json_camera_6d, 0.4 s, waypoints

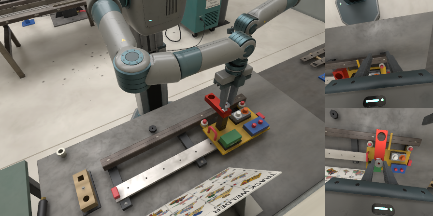R 259 -20 813, 7 67 73, 90 -36 25, 29. L 338 -157 983, 5 65 76, 88 -39 28, 50. Base. Camera 835, -5 -65 -76
{"right": {"position": [0.259, -0.020, 0.813], "rotation": [-0.433, -0.643, 0.631, 0.899, -0.362, 0.248], "gripper": 0.029}, "left": {"position": [0.338, -0.157, 0.983], "rotation": [-0.475, -0.653, 0.590, 0.879, -0.388, 0.278], "gripper": 0.050}, "base": [0.000, 0.000, 0.000]}

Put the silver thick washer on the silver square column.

{"right": {"position": [0.259, -0.012, 0.822], "rotation": [-0.426, -0.652, 0.627, 0.903, -0.353, 0.247], "gripper": 0.000}, "left": {"position": [0.339, -0.157, 0.983], "rotation": [-0.475, -0.653, 0.590, 0.879, -0.388, 0.278], "gripper": 0.050}, "base": [0.000, 0.000, 0.000]}
